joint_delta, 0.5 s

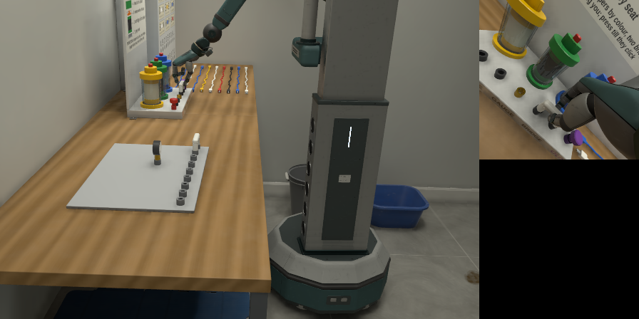R joints -87 53 92 -5 -3, 84 649 75, 4 5 -100, 1 100 5, 2, tips 17 35 124, 16 59 125, 7 45 63. Torso joints 728. Base. Camera -1875 522 518, 93 -6 -37, -5 -100 3

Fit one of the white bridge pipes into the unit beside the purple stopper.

R501522488495500498t503531486i507470485m500500500 T499 B500500500
